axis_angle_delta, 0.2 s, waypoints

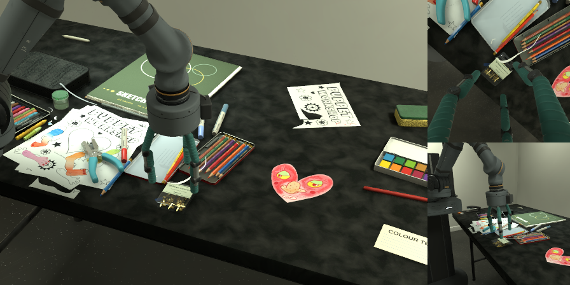R 480 283 71, 1 10 -100, -2 99 10, 90. Base. Camera 895 -690 873, -27 78 -56, 94 35 3

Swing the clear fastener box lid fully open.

position: -0.2 -0.2 -1.0; rotation: 0.00 0.00 1.00 0.2
base: 0.0 0.0 0.0
